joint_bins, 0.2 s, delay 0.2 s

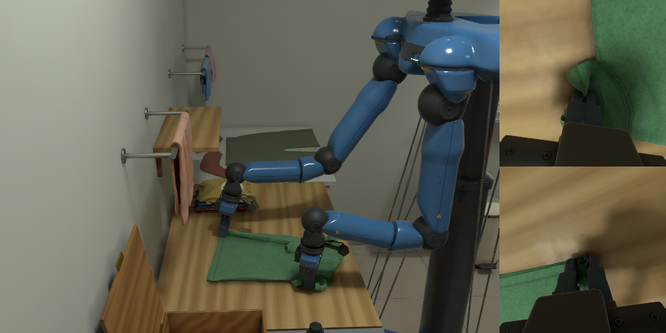R joints -8 27 66 0 -80 20, 640 -134 16, 22 4 -97, -19 -98 -8, 17. L joints -2 -8 112 7 -102 -17, 385 178 15, 2 -11 -99, -35 -93 10, 4. Torso joints 697. Base. Camera 602 1425 901, -3 -92 -38, -100 4 -1

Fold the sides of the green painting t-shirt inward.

129 127 130 128 127 127 20 128 128 128 128 128 128 3 128 128 128 128
